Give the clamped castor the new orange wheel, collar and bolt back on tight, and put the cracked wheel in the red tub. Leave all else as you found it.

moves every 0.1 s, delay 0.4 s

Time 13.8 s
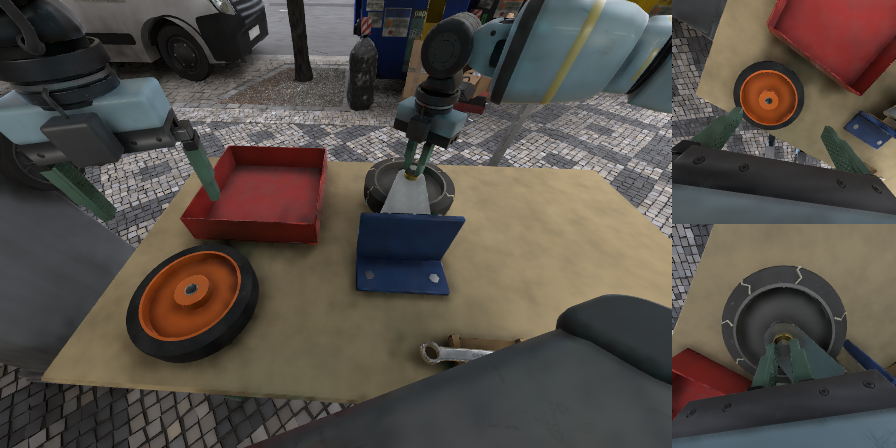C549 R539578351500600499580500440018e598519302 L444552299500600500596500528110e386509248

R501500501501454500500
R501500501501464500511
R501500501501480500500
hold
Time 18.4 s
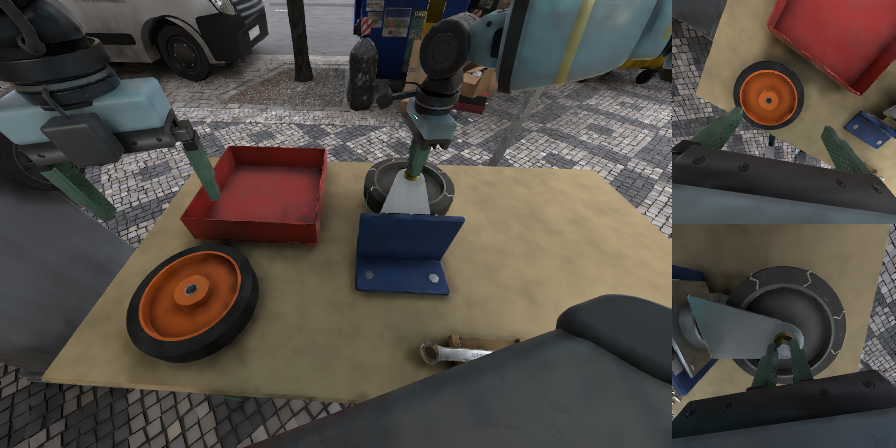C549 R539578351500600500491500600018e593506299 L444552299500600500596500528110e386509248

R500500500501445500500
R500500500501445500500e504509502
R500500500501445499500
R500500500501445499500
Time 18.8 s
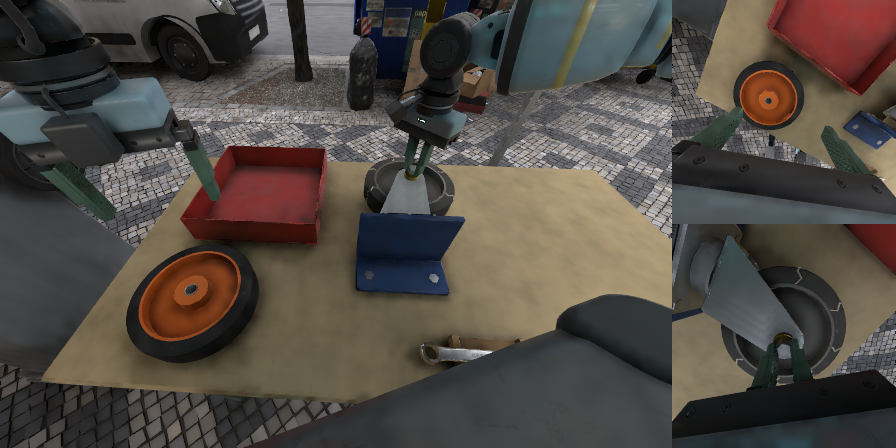C549 R539578351500600500425500567018e595509299 L444552299500600500596500528110e386509248

R501500500500445500500
R501500500500445500500e503509502
R501499500501446499500
R501499500501445499500
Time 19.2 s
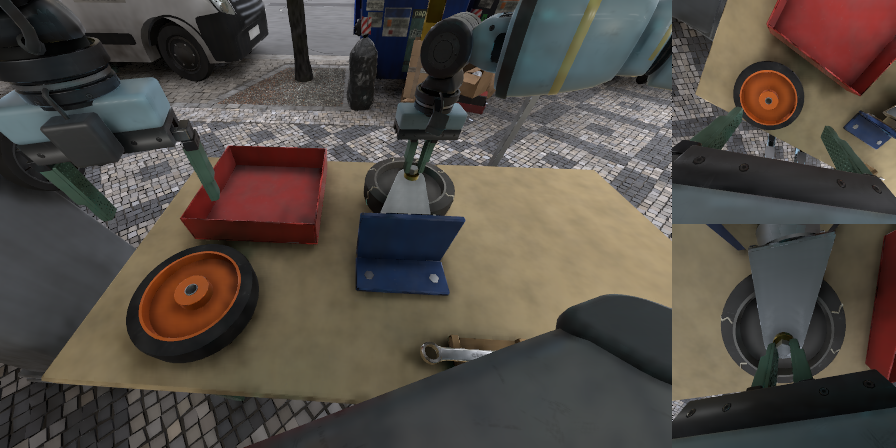C549 R539578351500600500401500489018e596512300 L444552299500600500596500528110e386509248

R501499500501445499500
R501500500501445499500
R501500501501445499500e502507501
R501500501501446500500
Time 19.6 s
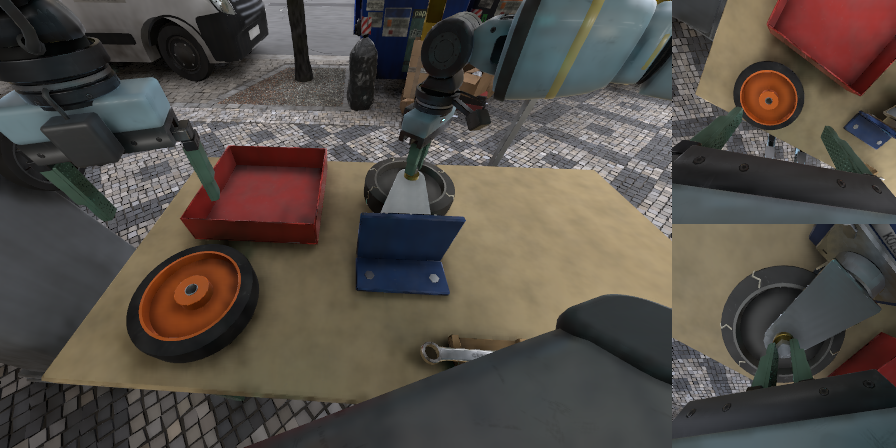C549 R539578351500600500440500420018e597515301 L444552299500600500596500528110e386509248

R501499501501446500500
R501499501501445499500
R501499501501445499500
R501499501501445500500e502506501
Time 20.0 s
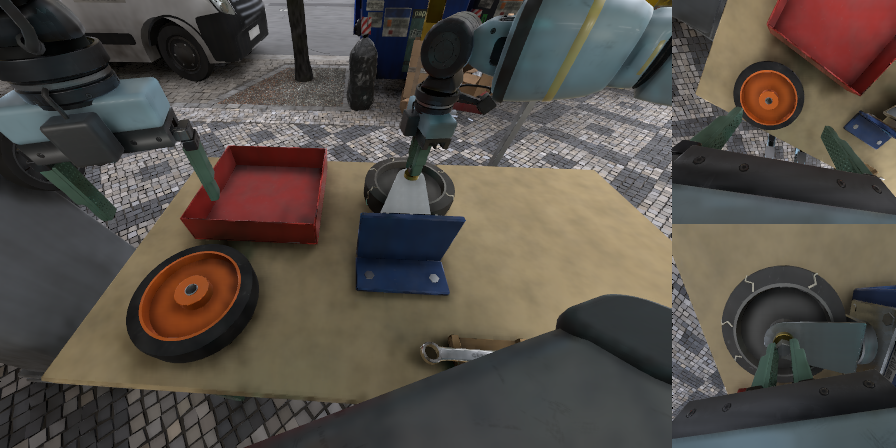C549 R539578351500600500520500402018e598518301 L444552299500600500596500528110e386509248

R501499501501445500500
R501499501502446500500
R501499501502447500500
R501499501501454500500e501505501
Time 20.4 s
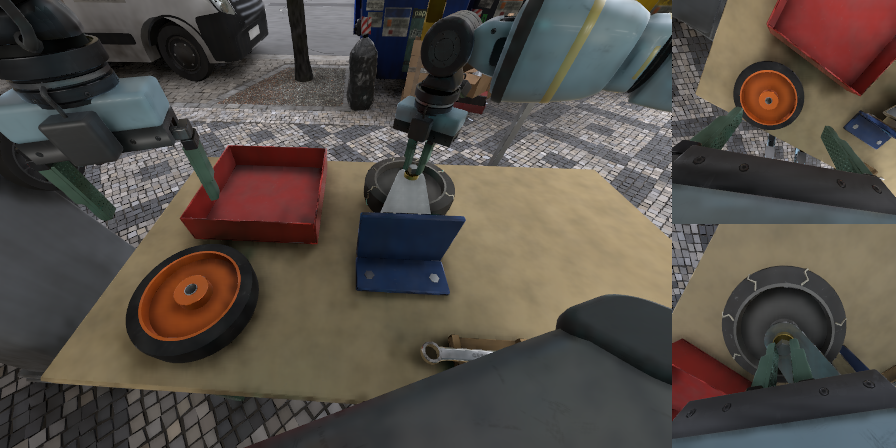C549 R539578351500600499586500448018e598519302 L444552299500600500596500528110e386509248

R501499501501465500511
R501499501501480500500
hold
R499500500
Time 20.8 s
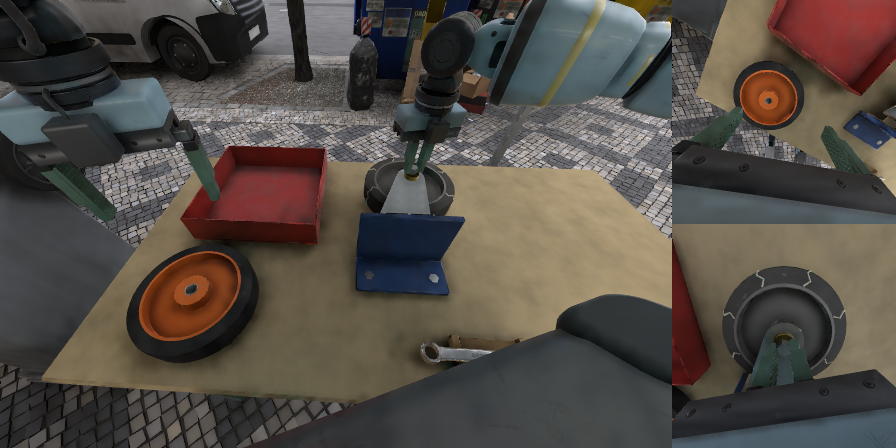C549 R539578351500600500596500527018e599521302 L444552299500600500596500528110e386509248

R499501500500504500500
R499501500500523500500
R500500500499544500500
R500500500499553500500e500498499
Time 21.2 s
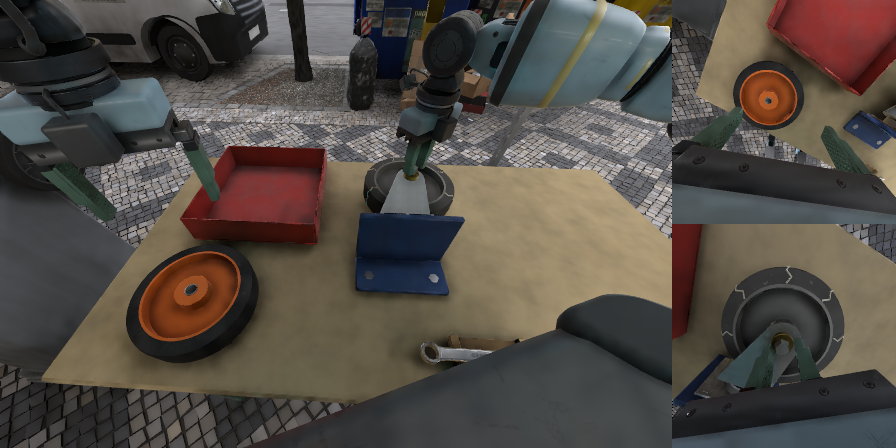C549 R539578351500600500582500558029e599522302 L444552299500600500596500528110e386509248

R500499500500555500500
R500500500500555500500
R500500500500554501500
R500500500499554501500e500497499
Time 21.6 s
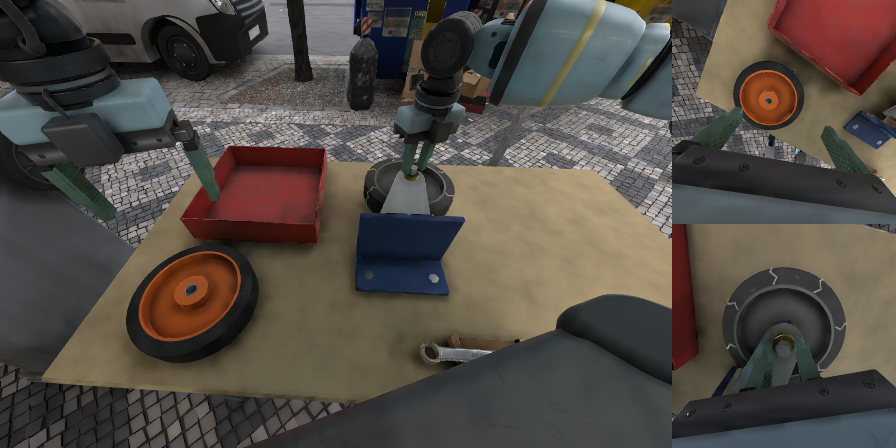C549 R539578351500600500596500527029e599521302 L444552299500600500596500528110e386509248

R500500500499555500500
R500500500499555500500
R500500500500555500500e500497499
R500500500500555500500
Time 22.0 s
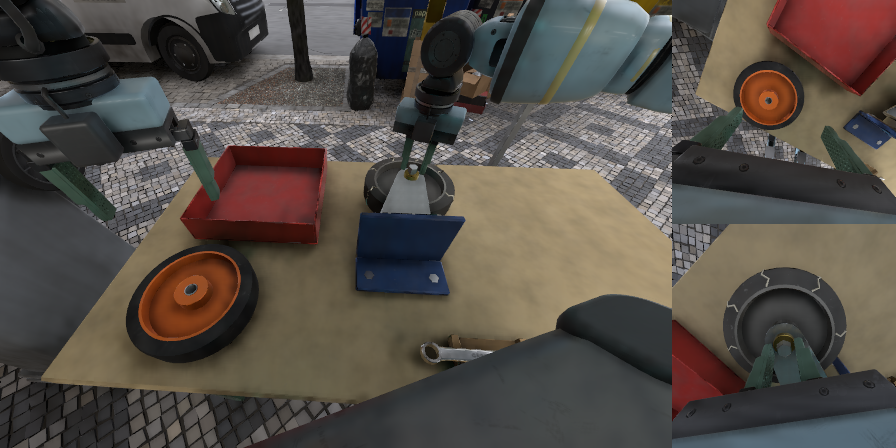C549 R539578351500600500585500447029e598519302 L444552299500600500596500528110e386509248

R500501500500554501500
R500499500500555501500
R500500499499555500500
R500500500499555500500e497496500
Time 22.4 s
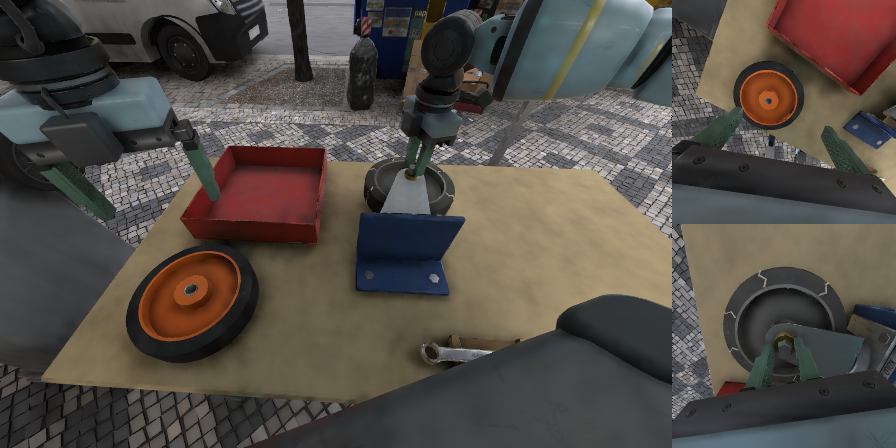C549 R539578351500600500518500402029e598518301 L444552299500600500596500528110e386509248

R500500500499555501500
R500500500500555501500
R500500500500554500500
R500500500499554500500e498495499
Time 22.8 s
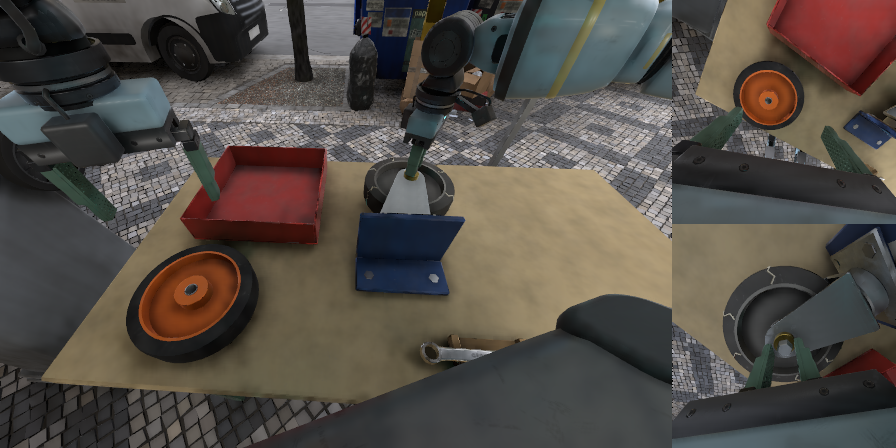C549 R539578351500600500440500420029e597515301 L444552299500600500596500528110e386509248

R500499500499555501500
R500500500500555500500
R500500500500555500500
R499500500500555501500
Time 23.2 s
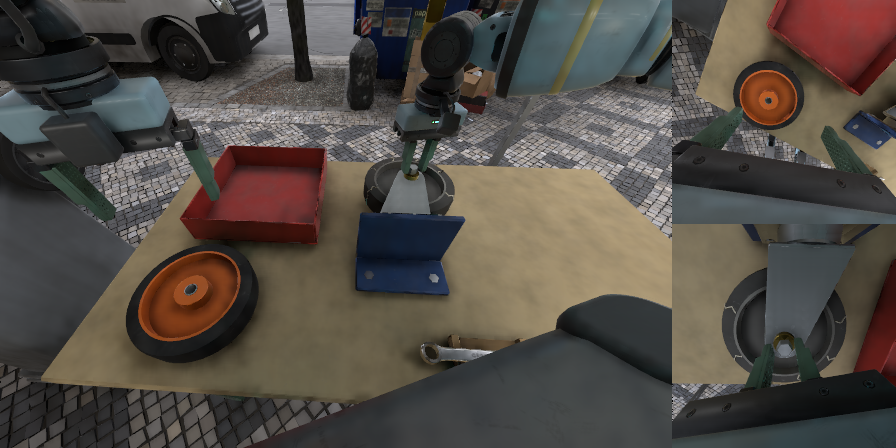C549 R539578351500600500400500491029e596512300 L444552299500600500596500528110e386509248

R500500500500553501500e497495499
R500500500499545500500
R500500500499535500500
R500499500500520500500
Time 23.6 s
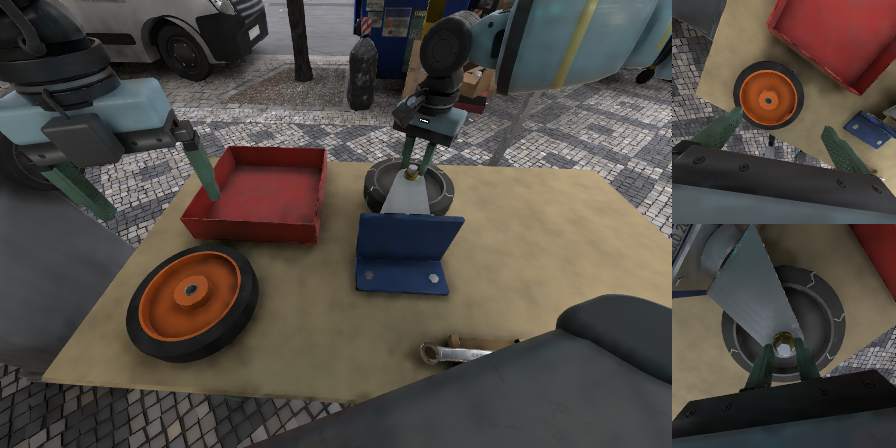C549 R539578351500600500426500567029e595509299 L444552299500600500596500528110e386509248

hold
hold
R500501500500500500471
hold
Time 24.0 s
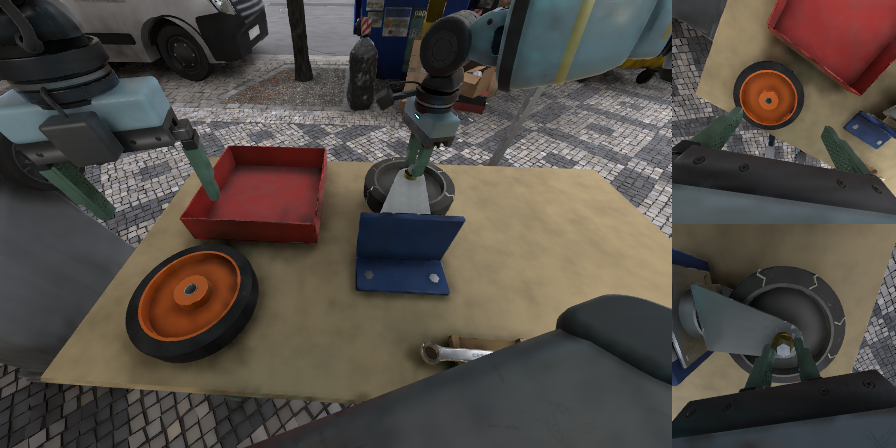C549 R539578351500600500485500599029e593506299 L444552299500600500596500528110e386509248

R500500500
hold
hold
hold
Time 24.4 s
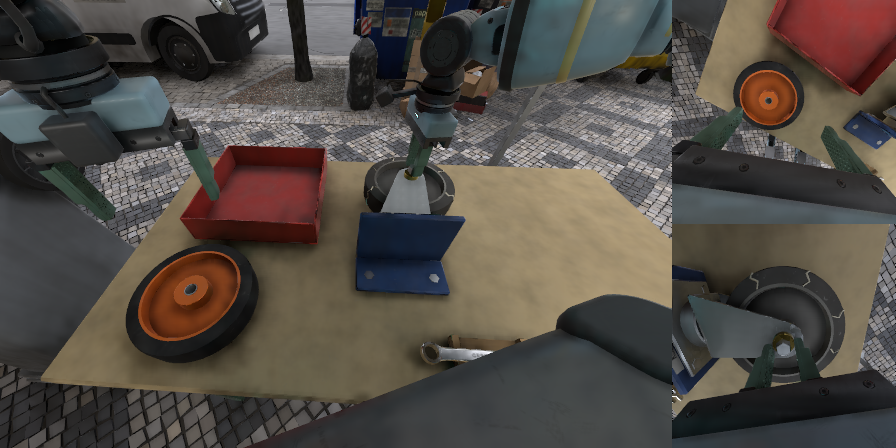C549 R539578351500600500491500600029e593506299 L444552299500600500596500528110e386509248

R500500500500477500500
R500500500501454500500
R500499500501446500500
R500499500500445500500
R500499500500445500500e504510503
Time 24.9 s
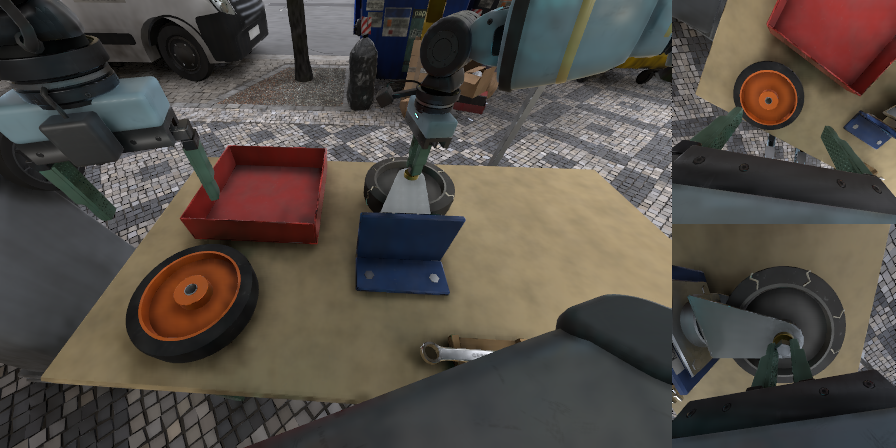C549 R539578351500600500491500600018e593506299 L444552299500600500596500528110e386509248

R500499500501445500500
R500499500501446500500
R500499500501446500500
R500499500501445499500
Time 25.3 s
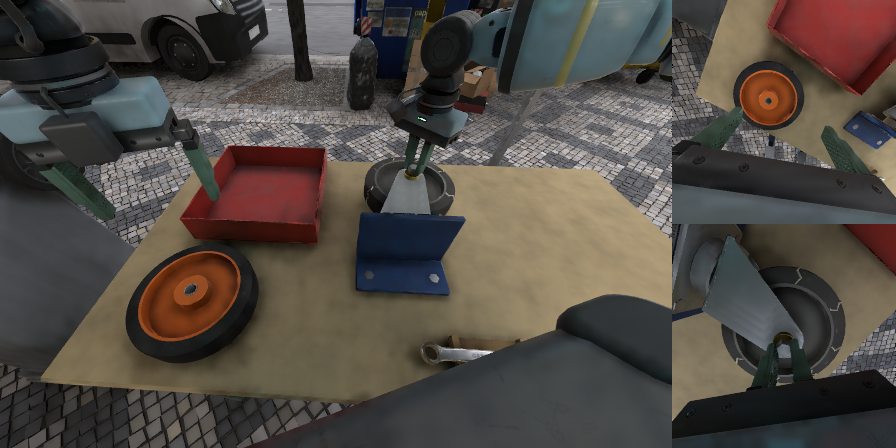C549 R539578351500600500425500566018e595509299 L444552299500600500596500528110e386509248

R501499500501445499500e503509502
R501499500501445500500
R501499500500445500500
R501499500501445499500
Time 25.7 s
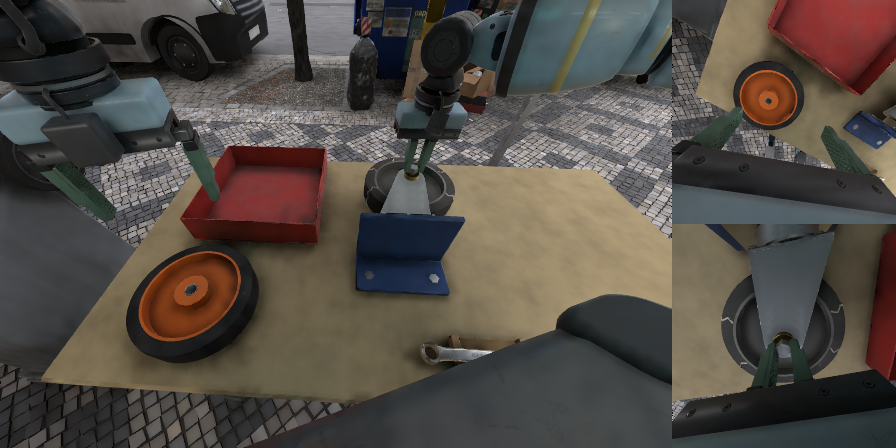C549 R539578351500600500400500490018e596512300 L444552299500600500596500528110e386509248

R501499500501445499500
R501499500501445499500
R501499500501445499500e502506501
R501499501501446499500
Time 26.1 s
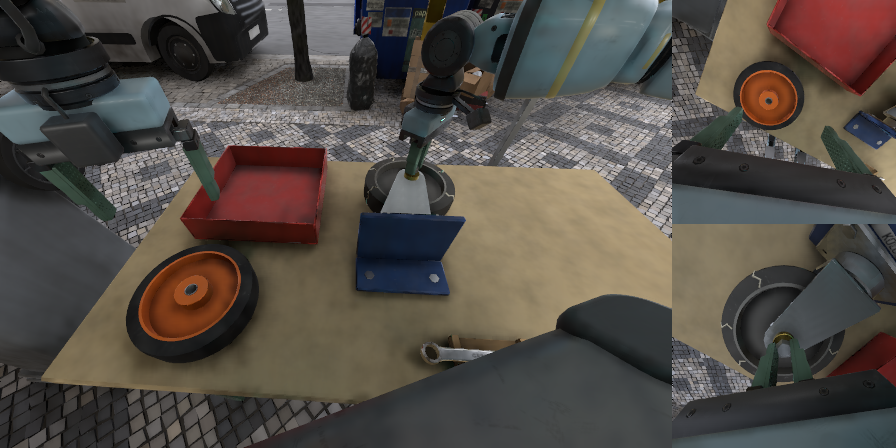C549 R539578351500600500441499419018e597515301 L444552299500600500596500528110e386509248

R501499501501446499500
R501499501501445500500
R501499501501445500500e503506500
R501499501501445500500
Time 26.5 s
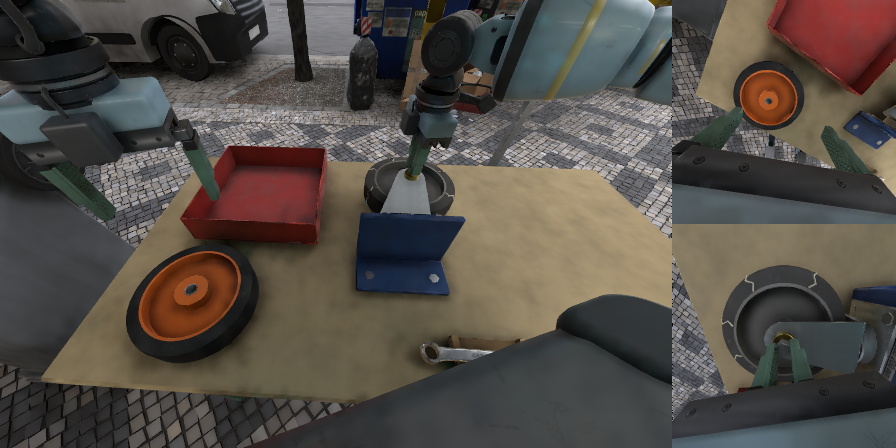C549 R539578351500600500520500402018e598518301 L444552299500600500596500528110e386509248

R501499501501446500500
R501499501502446500500
R501499501502447500500e501504501
R501499501501454500500
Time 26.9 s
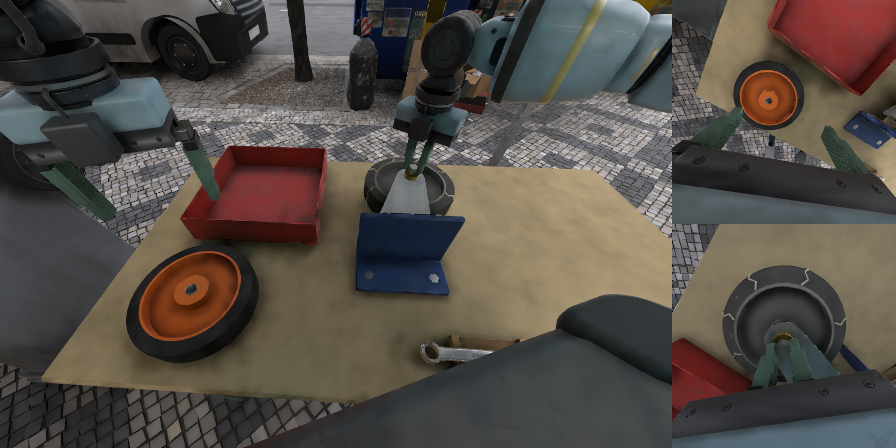C549 R539578351500600499586500449018e598520302 L444552299500600500596500528110e386509248

R501499501501464500511
R501499501501480500500
hold
hold
